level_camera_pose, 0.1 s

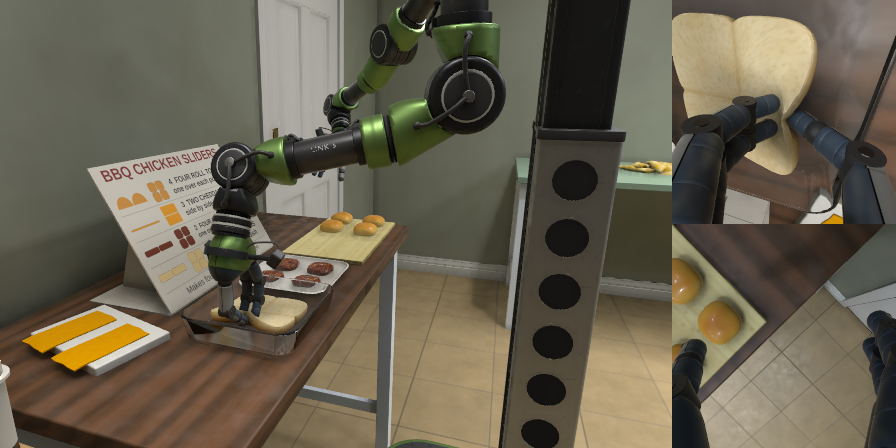R -22 261 1498, -28 93 -23, -52 6 85, 126, tips 0 -75 146, 12 74 147, -12 74 147. L -150 355 714, 9 97 24, -34 25 -91, 7, tips 0 12 146, 12 -12 147, -12 -12 147. Base. Camera 401, 0 27 96, 100 0 0
R495565625472593477448506585126t500500500i500500500m500500500 L462589428509597524466525409007t500500500i500500500m500500500 B500500500

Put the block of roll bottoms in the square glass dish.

L462589428507597522466523409026t500513500i500488500m500488500
